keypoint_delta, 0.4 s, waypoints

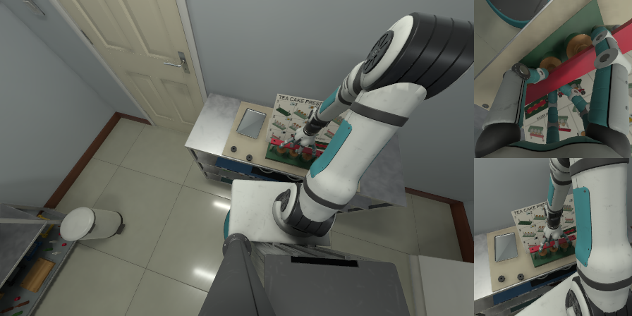R 335 770 410, 0 100 0, 29 0 96, 27, tips 0 -26 146, 89 -29 145, 12 16 146, -12 16 146, -89 -29 145. Base. Camera 920, 0 92 40, 100 0 0

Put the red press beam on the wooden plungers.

R500504501504499511495499485t501523488i500500500m503483493r495483493l499499499 B500500500
